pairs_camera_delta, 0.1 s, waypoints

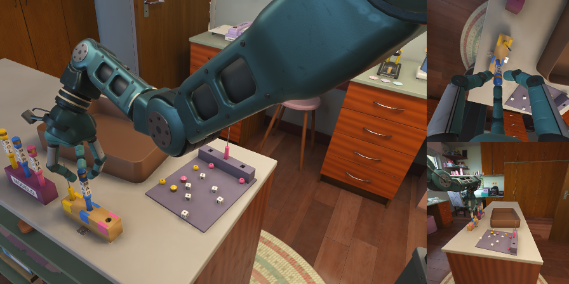R -287 63 674, -6 83 56, 66 -39 64, 25, tips 0 -21 153, 18 10 152, -18 10 152. Base. Camera 614, 6 -83 -56

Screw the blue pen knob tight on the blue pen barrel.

position x=+0 y=+0 z=+0 rotation rx=+0.9 ry=-12.6 rz=-8.5 grip=-9 thumb thumb_x=+0 thumb_y=+6 thumb_z=+0 index index_x=-4 index_y=-2 index_z=+0 middle middle_x=+4 middle_y=-2 middle_z=+0 | base forward=+0 left=+0 turn_left=+0.0
